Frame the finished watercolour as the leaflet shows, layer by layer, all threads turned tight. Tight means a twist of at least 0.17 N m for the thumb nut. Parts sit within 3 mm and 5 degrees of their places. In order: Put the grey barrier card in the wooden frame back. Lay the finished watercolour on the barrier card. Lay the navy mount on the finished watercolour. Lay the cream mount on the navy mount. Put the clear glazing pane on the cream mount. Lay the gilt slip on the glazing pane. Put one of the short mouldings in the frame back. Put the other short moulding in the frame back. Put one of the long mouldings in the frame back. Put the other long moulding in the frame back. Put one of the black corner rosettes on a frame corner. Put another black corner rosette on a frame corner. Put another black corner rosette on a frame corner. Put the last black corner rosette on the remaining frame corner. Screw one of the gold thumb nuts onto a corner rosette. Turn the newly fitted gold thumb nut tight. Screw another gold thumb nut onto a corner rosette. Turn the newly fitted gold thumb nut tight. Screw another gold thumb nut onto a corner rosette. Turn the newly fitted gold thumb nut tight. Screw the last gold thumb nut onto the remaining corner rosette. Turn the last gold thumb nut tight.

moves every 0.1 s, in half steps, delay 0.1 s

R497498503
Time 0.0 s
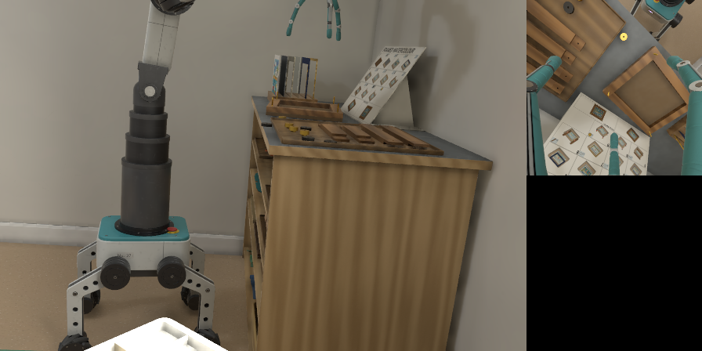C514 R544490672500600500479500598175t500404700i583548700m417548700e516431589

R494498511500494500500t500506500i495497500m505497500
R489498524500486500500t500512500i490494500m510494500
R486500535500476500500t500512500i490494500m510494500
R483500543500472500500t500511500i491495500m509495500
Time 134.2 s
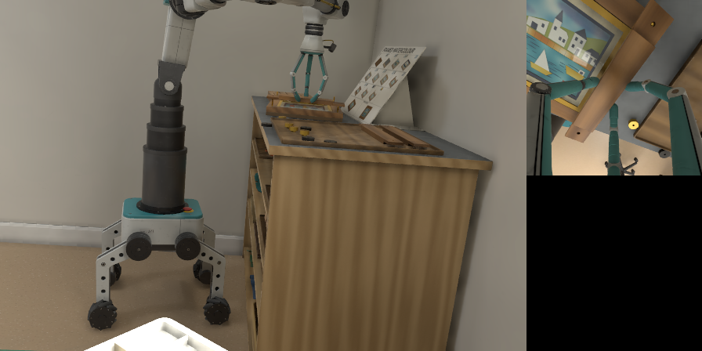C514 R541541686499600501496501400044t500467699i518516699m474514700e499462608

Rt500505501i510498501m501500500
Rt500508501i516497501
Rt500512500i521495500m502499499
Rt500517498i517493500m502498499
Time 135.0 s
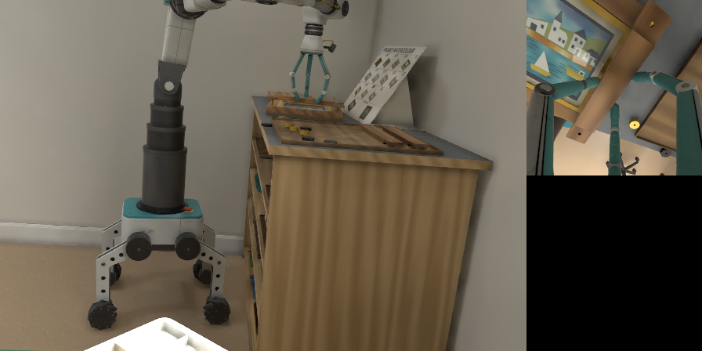C514 R541541687499600500495500400055t500468701i536517701m475516700e500462608

R497500497500500500500
hold
hold
R497500500
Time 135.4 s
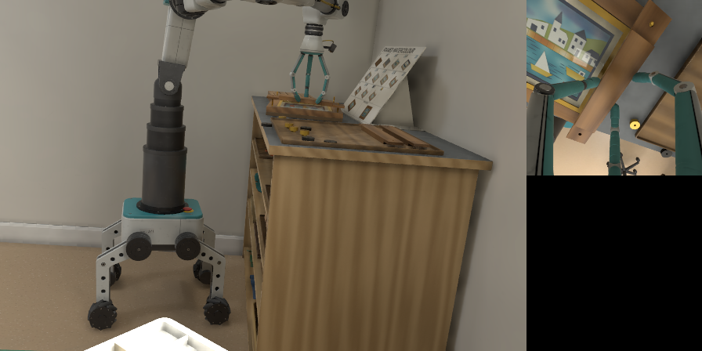C514 R541541687499600501494501400054t500468701i536517701m475516700e499462608

hold
hold
Rt500503499m500498500
Rt500505497m500496499
Rt500508497m499494499
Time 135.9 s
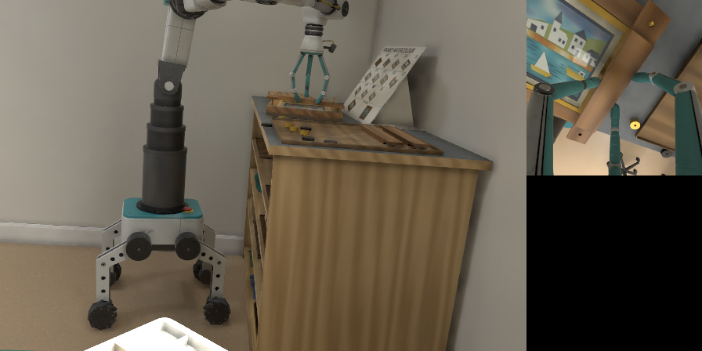C514 R541541686499600500494500400055t500467701i536517701m475516700e499462608

R497500500t500513496m500494499
Rt500518496
R497500500500498500500t500523495
hold
hold
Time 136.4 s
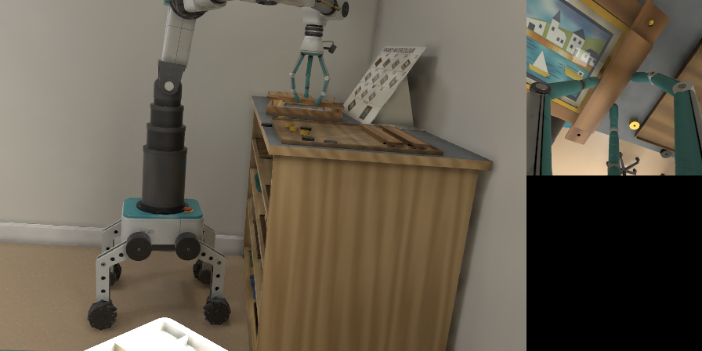C514 R541542686499600500495500400055t500467699i535516701m474514699e499462608

Rt500505500m501500500
Rt500508500
Rt500511500m502499500
Rt500517499
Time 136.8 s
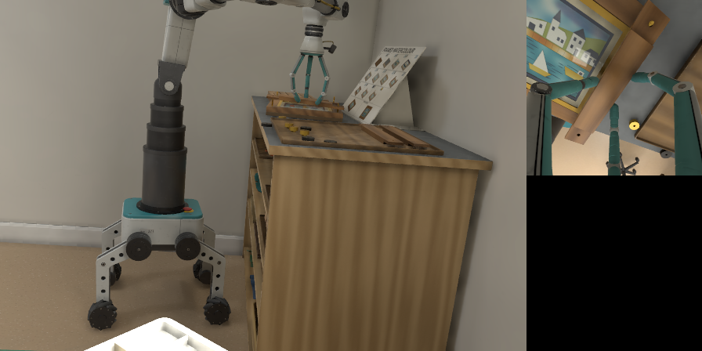C514 R541542686499600500495500400055t500466700i535516701m475515699e499462608

Rt500522497m500499500
Rt500525494
R497500500
hold
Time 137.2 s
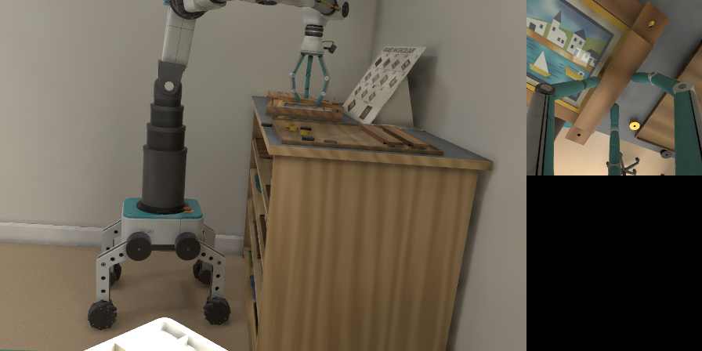C514 R541542686499600501495501400054t500468702i535517701m475515700e499462608

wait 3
R497500497
R499500499497500500500
hold
hold
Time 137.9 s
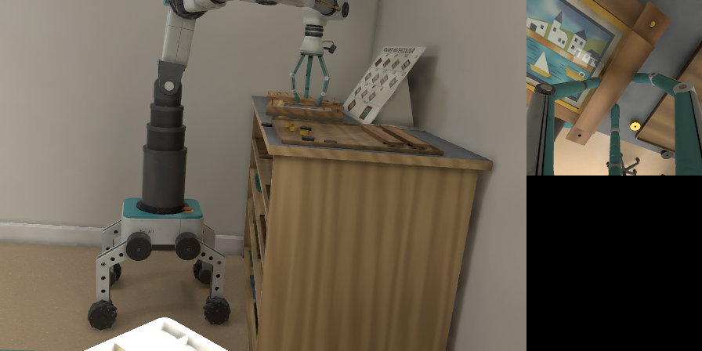C514 R541542687499600501495501400054t500469701i535518702m475516700e499462608

R497500497500500500500t500502498
Rt500504497m500495499
Rt500506496m500493499
Rt500512495m500493499
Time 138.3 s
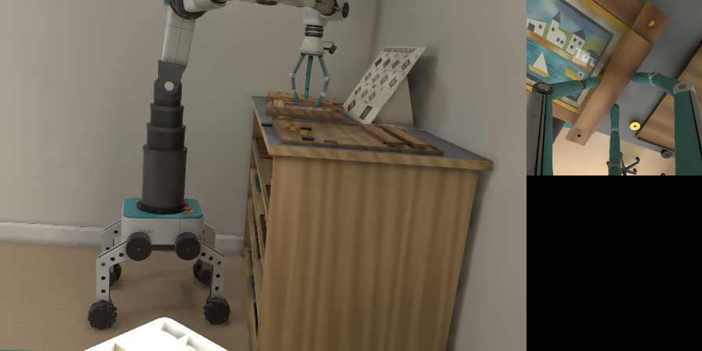C514 R541542686499600500494500400055t500466700i535516701m475515699e499462608

R497498503t500518496m500495500
R497498500500498500500t500522497
R497498500
hold
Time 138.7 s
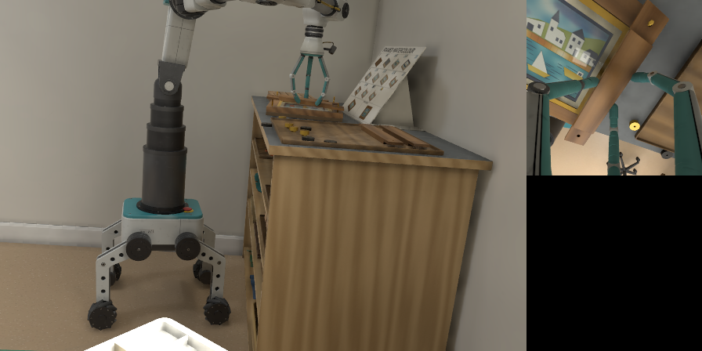C514 R541542686499600500495500400054t500467699i535516701m474514700e500462608

Rt500505500m501500500
Rt500508500
Rt500512499m502500499
R496498501499498499500t500518498
